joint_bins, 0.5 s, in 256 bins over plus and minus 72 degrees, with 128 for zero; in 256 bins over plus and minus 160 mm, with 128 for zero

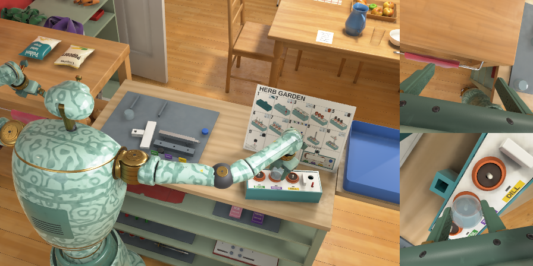R joints 92 84 -59 46 -145 131 -56, 382 -732 103, 5 10 -99, -50 -86 -11, 51. L joints 136 89 -75 144 151 -126 102, 362 332 227, 44 -1 -90, 0 -100 1, 110. Torso joints 197. Base. Camera -713 -733 1391, 67 20 -72, 31 -95 2

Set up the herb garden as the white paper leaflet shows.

123 130 128 136 133 123 137 95 128 128 128 128 128 128 128 255 128 128 128 128
